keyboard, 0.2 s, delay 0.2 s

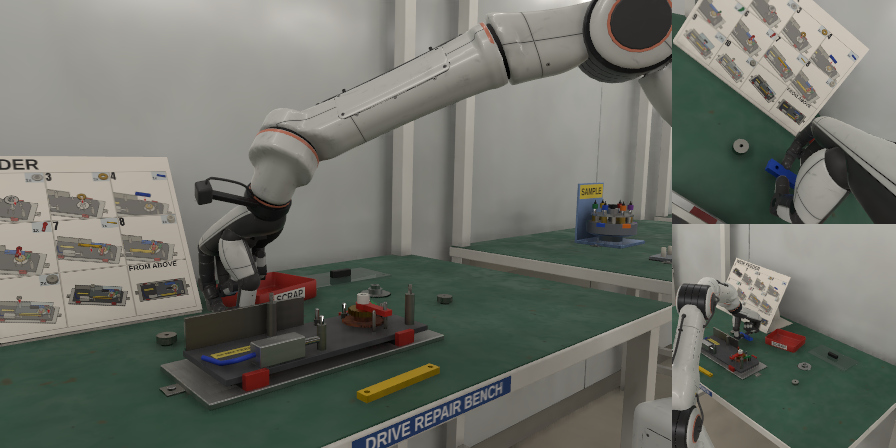R -162 241 795, 0 100 0, -62 0 78, 3, tips 25 48 154, 26 82 156, 9 64 89, -14 60 79, -31 59 72. Camera 259, 0 12 99, 100 0 0

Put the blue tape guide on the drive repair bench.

> f10 x3
